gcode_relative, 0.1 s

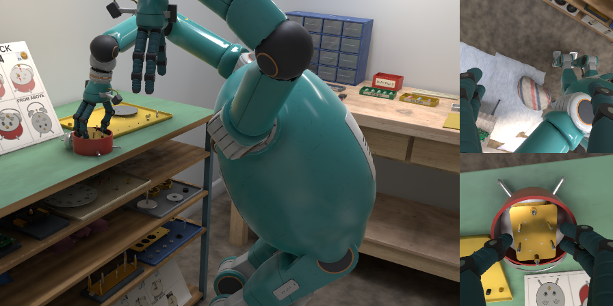R 515 -49 62, 17 -2 -99, 43 90 6, 59, tips 0 -39 145, 12 37 147, -12 37 147. L 248 363 327, 0 0 -100, 0 -100 0, 126, tips 0 75 145, 12 -74 147, -12 -74 147. Base. Camera 14 1334 559, 8 -93 -36, -99 -11 6

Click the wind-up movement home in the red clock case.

T1 G91 G1 X-0.5 Y-0.2 Z-2.7 A0.0 B0.0 C0.0 S59.3
